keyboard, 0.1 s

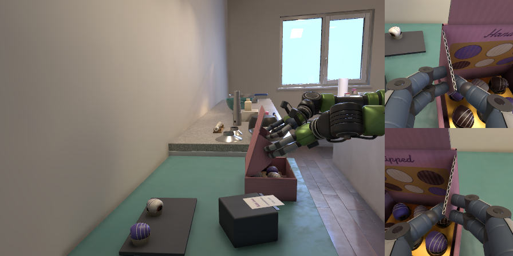R 271 238 1044, -87 49 -5, -5 0 100, 0, tips 0 -8 144, 12 10 146, -12 6 144. L 230 236 848, -80 49 36, 41 0 91, 0, tips 0 8 144, 12 -10 146, -12 -6 145. Base. Camera 394, -1 18 98, 100 4 0

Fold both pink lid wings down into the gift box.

R> d5 f7 w2 index 0 -2 -2 L> d5 f6 s3 index 0 1 -1
